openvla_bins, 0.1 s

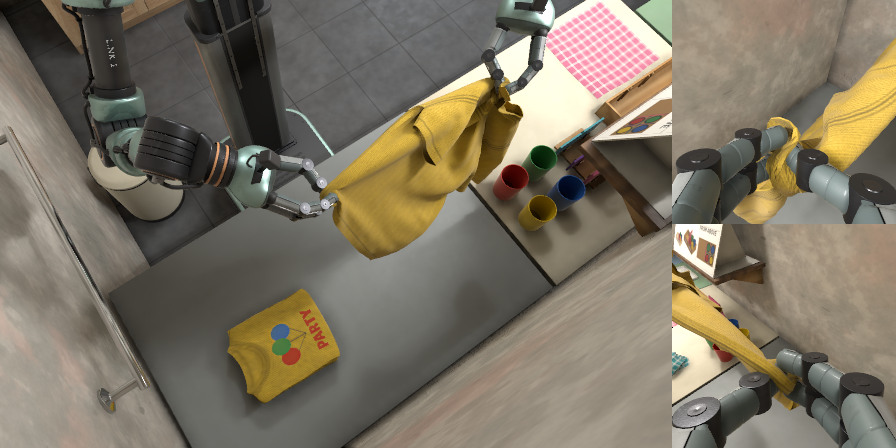R -17 -41 754, 87 24 42, -10 94 -33, 0, tips 0 -6 146, 12 3 147, -12 6 148. L 279 -229 825, -24 96 16, -96 -26 8, 0, tips 0 5 144, 12 -5 146, -12 -8 147. Base. Camera 1197, 1 -33 -94

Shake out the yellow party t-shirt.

125 126 138 128 128 128 0 128 128 128 128 128 128 128 128 128 124 126 138 128 128 128 0 128 126 127 128 130 127 128 130 127 128 128 128
